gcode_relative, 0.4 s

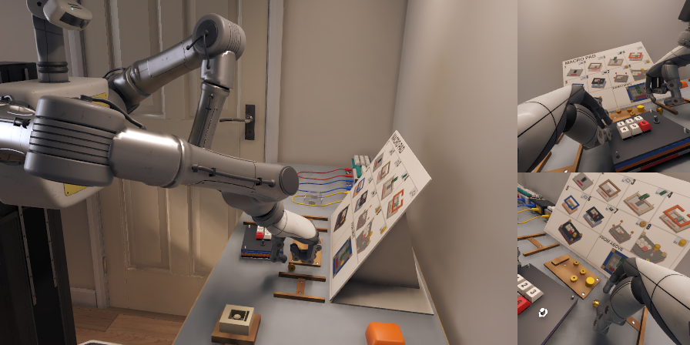R 650 -109 30, -7 25 -97, 96 26 0, 14, tips 16 29 122, 18 73 124, 7 47 80, -11 44 71. L 572 53 45, 50 -36 -79, -86 -16 -48, 5, tips 17 -41 133, 26 -62 135, 7 -63 136, -11 -44 71. Base. Camera 708 -917 481, -16 94 -30, 98 18 2

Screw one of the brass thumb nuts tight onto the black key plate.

T1 G91 G1 X-1.1 Y4.8 Z-18.2 A0.1 B0.0 C-0.4 S14.1
T2 G91 G1 X0.0 Y0.0 Z0.0 A0.0 B0.0 C0.0 S36.0
T2 M100 (thumb) 0.0 -0.6 0.8
